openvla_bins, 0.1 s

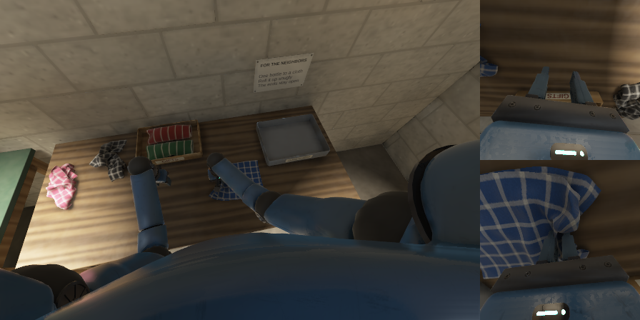R -101 112 980, -1 48 88, -98 17 -10, 14. L -353 104 868, -2 36 93, -100 1 -3, 43. Base. Camera 928, 0 -48 -88

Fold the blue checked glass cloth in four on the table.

129 128 128 128 128 128 27 128 128 128 128 128 128 116 128 128 128
